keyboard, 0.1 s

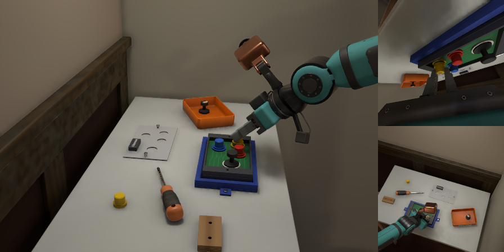R 128 412 857, -60 72 35, -51 0 -86, 18. Camera 470, 1 42 91, 100 -3 0

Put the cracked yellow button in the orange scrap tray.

> r5 w1 x18
